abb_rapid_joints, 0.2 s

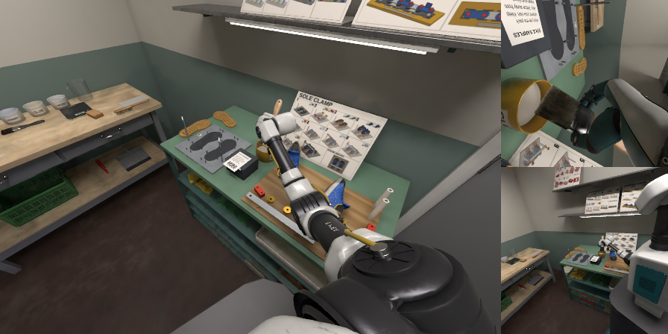R joints 35 24 75 14 -53 -52, 651 -486 175, 39 -63 -67, 86 51 2, 45, tips 14 16 124, 23 76 125, 6 77 125, -10 43 56, -22 42 51. Torso joints 415. Base. Head -30 45. Camera 66 -45 670, 61 -35 -71, -50 -87 0
MoveAbsJ [35.3,24.3,75.1,13.9,-53.1,-52.4], vmax, fine, tool0;
g_MoveTo 45.0;
Set_thumb [14.5,16.2,124.2];
Set_index [23.4,75.9,125.4];
Set_middle [6.2,76.5,125.2];
Set_ring [-10.1,43.2,55.8];
Set_little [-21.8,41.5,50.6];
Set_torso [414.7];
Set_base [0.0,0.0,0.0];
Set_head [-30.0,44.9];

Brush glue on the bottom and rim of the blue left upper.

MoveAbsJ [39.9,24.3,65.8,16.0,-45.0,-62.7], vmax, fine, tool0;
g_MoveTo 30.1;
Set_thumb [16.4,46.2,116.2];
Set_index [21.8,59.2,122.1];
Set_middle [5.4,61.8,121.0];
Set_ring [-10.2,43.5,55.6];
Set_little [-21.4,41.5,50.6];
Set_base [-0.1,0.0,0.0];
Set_head [-29.9,44.9];
